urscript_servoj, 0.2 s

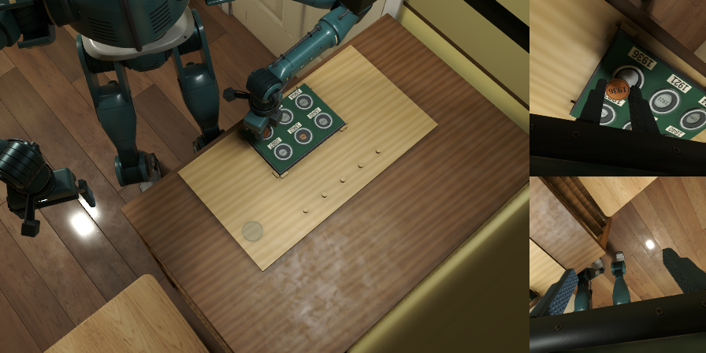R joints 105 40 -87 84 -79 104 -135, 509 -219 1095, 0 0 -100, 0 -100 0, 110. L joints 60 66 -75 130 73 -88 -73, 333 247 868, 0 1 -100, -70 72 0, 30. Torso joints 384. Base. Camera 981 52 2141, -38 12 -92, 27 96 1
servoj([1.8405, 0.6945, -1.5182, 1.4590, -1.3854, 1.8147, -2.3484]) # right
rq_move(0) # right
servoj([1.0471, 1.1464, -1.3038, 2.2665, 1.2673, -1.5438, -1.2724]) # left
rq_move(186) # left
set_torso([0.384])
set_base([0.000, 0.000, 0.0000])

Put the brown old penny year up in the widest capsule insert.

servoj([1.0415, 1.1781, -1.3253, 2.2936, 1.2531, -1.5173, -1.5646]) # left
rq_move(191) # left
set_base([0.000, 0.000, -0.0001])
